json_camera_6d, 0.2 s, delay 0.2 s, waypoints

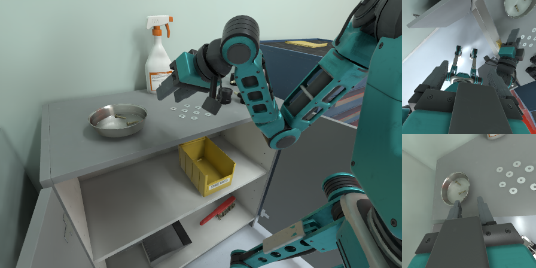R -74 -95 470, -67 28 69, 72 -1 70, 40. L -20 -155 187, -5 84 54, 21 -51 83, 94. Camera 642, 5 -84 -53
{"right": {"position": [-0.074, -0.095, 0.470], "rotation": [-0.200, -0.960, 0.196, 0.718, -0.008, 0.696], "gripper": 0.040}, "left": {"position": [-0.020, -0.155, 0.187], "rotation": [-0.976, -0.155, 0.151, 0.211, -0.515, 0.831], "gripper": 0.094}}

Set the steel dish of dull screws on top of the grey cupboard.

{"done": true}
